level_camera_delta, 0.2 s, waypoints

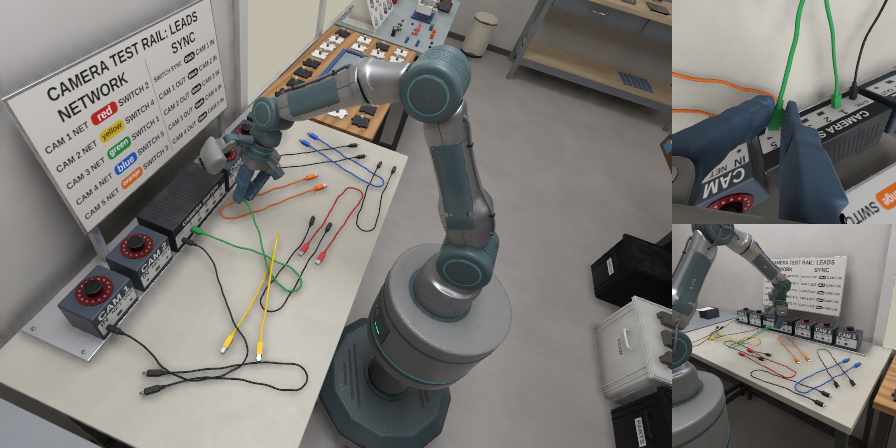R -127 748 714, -29 93 -21, -74 -36 -57, 13. Base. Camera 842, 13 74 66, 99 -17 0

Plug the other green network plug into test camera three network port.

R514499548499468501487 B500500500
